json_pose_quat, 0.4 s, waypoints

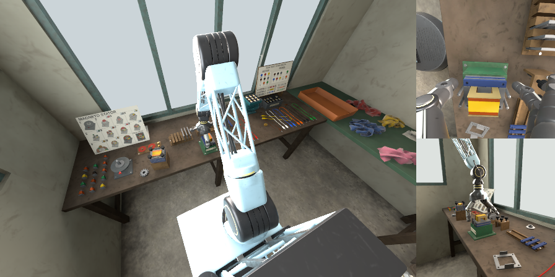R 659 -92 107, 0 0 -100, 100 -6 0, 118, tips 0 -72 176, 30 125 157, 0 69 178, -30 124 157. Camera 11 171 925, 59 -27 -76, -42 -91 0
{"arm": {"position": [0.659, -0.092, 0.107], "rotation": [0.001, -0.726, -0.687, 0.001], "gripper": 0.118, "thumb": [0.000, -0.072, 0.176], "index": [0.030, 0.125, 0.157], "middle": [0.000, 0.069, 0.178], "ring": [-0.030, 0.124, 0.157]}}

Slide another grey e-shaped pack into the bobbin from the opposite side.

{"arm": {"position": [0.678, -0.078, 0.150], "gripper": 0.110, "thumb": [0.000, -0.068, 0.176], "middle": [0.000, 0.064, 0.178]}}
